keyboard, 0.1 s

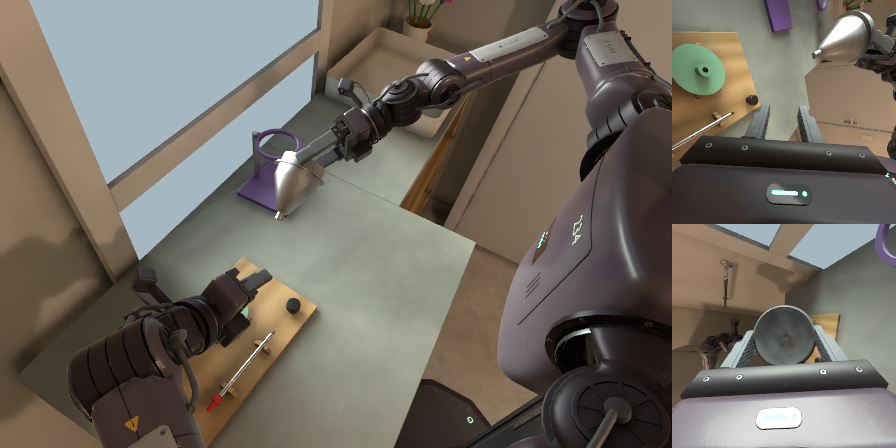R 8 521 559, -79 37 -48, 10 86 49, 79. L -57 574 335, 43 53 73, 52 -81 28, 38. Base. Camera 757, 9 77 63, 99 -12 0

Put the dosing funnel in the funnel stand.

R> d2 r1 w5 i2 q1 l1 x10 L> d1 f3 s2 k2 e3 j2
